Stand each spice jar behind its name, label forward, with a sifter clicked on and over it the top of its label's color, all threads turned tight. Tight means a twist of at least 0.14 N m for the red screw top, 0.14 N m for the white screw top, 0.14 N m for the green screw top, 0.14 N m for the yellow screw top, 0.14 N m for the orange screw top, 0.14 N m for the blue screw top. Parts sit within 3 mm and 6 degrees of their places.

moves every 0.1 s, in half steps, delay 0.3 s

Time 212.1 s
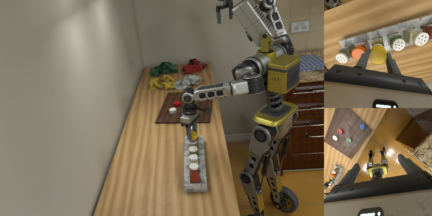C527 R587617761500600500573500568110e650596749 L512708578500600500447500415046e583645570

L500510502
L500510502
L500510500
L500510500
L500510500
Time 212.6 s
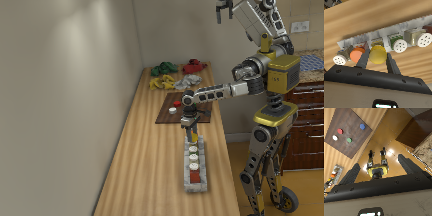C527 R587617761500600500573500568110e650596749 L512711578500600500447500415046e583645570

L500510500
L500510500
L500510500
L500510500
L500512500
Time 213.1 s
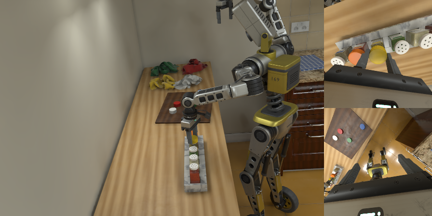C527 R587617761500600500573500568110e650596749 L512714579500600500447500415046e582646570

L500512500
L500500500
hold
hold
hold
